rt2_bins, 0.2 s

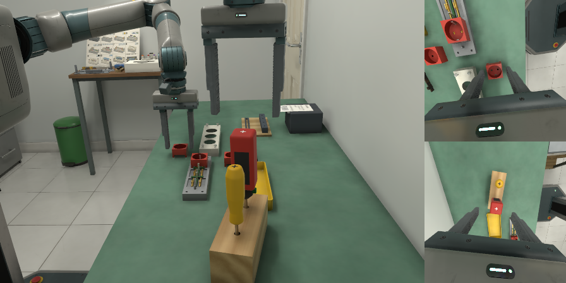R 716 -239 268, 0 0 -100, -98 21 0, 94. L 526 173 35, 0 0 -100, -100 1 0, 63. Base. Camera 697 -825 443, -6 93 -37, 100 5 -4

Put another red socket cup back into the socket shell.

0 128 128 128 128 128 128 67 128 128 122 128 129 128 129 128 128 128
